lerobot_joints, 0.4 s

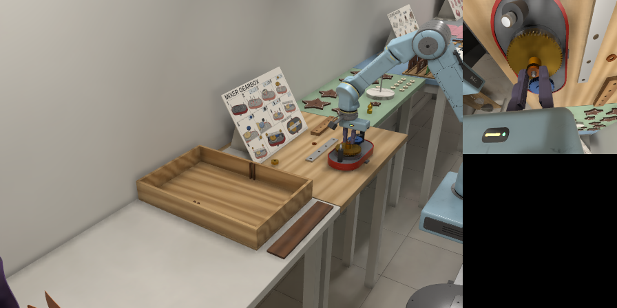R joints -23 28 -19 111 -1 51 73, 518 70 941, -1 0 -100, 100 1 -1, 18. Torso joints 489. Base. Camera -121 1568 1702, 56 -70 -46, -79 -61 -4
{"j1.pos": -23.0, "j2.pos": 27.9, "j3.pos": -18.8, "j4.pos": 110.5, "j5.pos": -0.8, "j6.pos": 51.3, "j7.pos": 72.8, "grip.pos": 25, "t1.pos": 488.8, "forward.pos": 0.0, "left.pos": 0.0, "turn_left.pos": 0.0}

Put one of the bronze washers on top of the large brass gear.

{"j1.pos": -22.8, "j2.pos": 28.3, "j3.pos": -18.7, "j4.pos": 110.6, "j5.pos": -0.4, "j6.pos": 50.6, "j7.pos": 72.8, "grip.pos": 12, "t1.pos": 488.8, "forward.pos": 0.0, "left.pos": 0.2, "turn_left.pos": 0.0}
